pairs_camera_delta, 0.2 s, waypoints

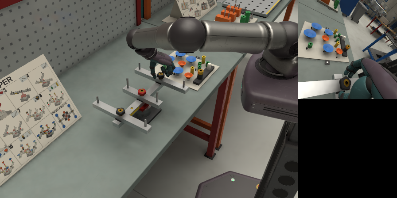R 53 -106 1329, 0 76 65, 93 -24 28, 42, tips 15 18 124, 24 75 125, 7 75 125, -10 41 66, -21 40 59. Base. Camera 909, 0 -76 -65

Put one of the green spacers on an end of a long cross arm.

position x=+2 y=-21 z=-14 grip=-1 thumb thumb_x=+0 thumb_y=+0 thumb_z=+0 index index_x=+0 index_y=+0 index_z=+0 middle middle_x=+0 middle_y=+0 middle_z=+0 ring ring_x=+0 ring_y=-1 ring_z=+1 little little_x=+0 little_y=+0 little_z=+0 | base forward=+0 left=+0 turn_left=+0.0
